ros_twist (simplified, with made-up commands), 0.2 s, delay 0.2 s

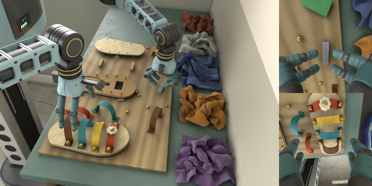R 346 -243 137, 0 0 -100, -11 -99 0, 112, tips 19 -66 131, 19 63 131, -19 64 131, -19 -63 132. L 579 25 30, 1 0 -100, 98 -21 1, 25, tips 19 20 110, 19 -21 109, -19 -20 110, -19 20 109. Base. Camera 569 -697 663, -7 72 -69, 99 14 4

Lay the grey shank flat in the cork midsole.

right_twist: {linear: {x: 0.000, y: 0.000, z: 0.000}, angular: {x: 0.00, y: 0.00, z: 0.00}}
right_gripper: {position: 0.091}
right_thumb: {thumb_x: 0.000, thumb_y: 0.046, thumb_z: -0.002}
right_index: {index_x: 0.000, index_y: -0.048, index_z: 0.000}
right_middle: {middle_x: 0.000, middle_y: -0.044, middle_z: 0.000}
right_ring: {ring_x: 0.000, ring_y: 0.047, ring_z: 0.000}
left_twist: {linear: {x: 0.001, y: 0.000, z: -0.035}, angular: {x: 0.01, y: 0.05, z: 0.00}}
left_gripper: {position: 0.025}
left_thumb: {thumb_x: 0.000, thumb_y: 0.000, thumb_z: 0.000}
left_index: {index_x: 0.000, index_y: 0.000, index_z: 0.000}
left_middle: {middle_x: 0.000, middle_y: 0.000, middle_z: 0.000}
left_ring: {ring_x: 0.000, ring_y: 0.000, ring_z: 0.000}
cmd_vel: {linear: {x: 0.000, y: 0.000}, angular: {z: 0.00}}
